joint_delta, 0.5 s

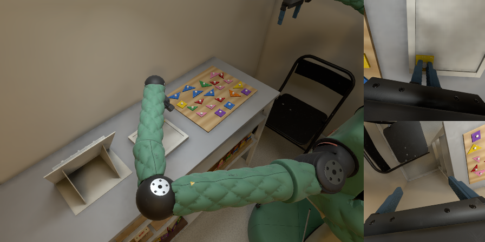R joints 120 55 -92 103 -68 108 -129, 698 -324 307, 0 0 -100, 0 100 0, 110. L joints 123 70 -122 107 100 -85 35, 705 488 44, 0 0 -100, -2 100 0, 11. Torso joints 454. Camera 5 847 912, 54 -38 -75, -58 -81 -1

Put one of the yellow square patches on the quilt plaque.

L496500500501498504496497
